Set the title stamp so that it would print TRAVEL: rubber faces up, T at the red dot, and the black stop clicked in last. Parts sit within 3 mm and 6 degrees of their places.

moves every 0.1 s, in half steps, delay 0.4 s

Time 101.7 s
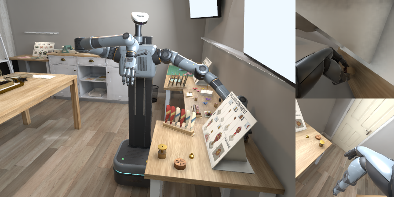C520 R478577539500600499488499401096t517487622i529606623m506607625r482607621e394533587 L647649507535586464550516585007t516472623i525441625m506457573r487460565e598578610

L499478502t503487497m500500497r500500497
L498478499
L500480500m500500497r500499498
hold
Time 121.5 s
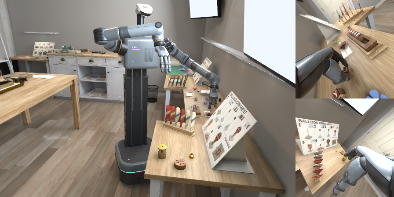C520 R526561557500600499527499404096t517487622i529606623m506607625r482607621e430517569 L631651633500600500519500598009t517473624i525438625m506456575r487460567e586573722

Lt502486496i499513495m500500497
L500498500t502485496i499514495m500500497r500500497
L500492500m500500497r500500497
L500486500m500500497r500500497
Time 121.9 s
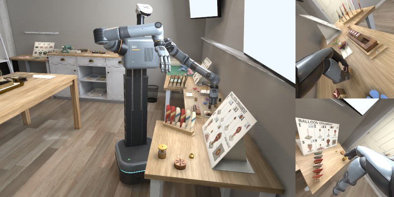C520 R526561557500600499527499404096t517487622i529606623m506607625r482607621e430517569 L631651634500600500519500598006t516471624i525441625m506456574r487460566e586573722

L500482500m500500497r500500497
L500480500
L500480500t504486496m500500497r500499497
L498486499
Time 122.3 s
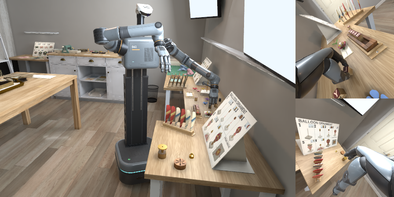C520 R526561557500600499527499404096t517487622i529606623m506607625r482607621e430517569 L631650634500600500519500598005t515470623i525441625m506456570r487460562e586573722

Lm500500497r500499498
L500498500
hold
Lt504486496m500499499r500499499
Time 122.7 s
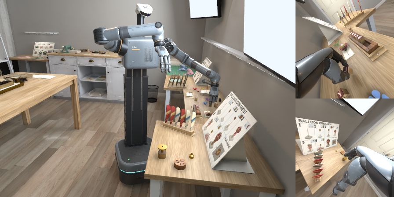C520 R526561557500600499527499404096t517487622i529606623m506607625r482607621e430517569 L631646633500600500519500598005t515470623i525441625m506456566r487459558e586571723

L499492498500494500500
L496480491500486500500
L490472485501478498500
L483470479501472496500
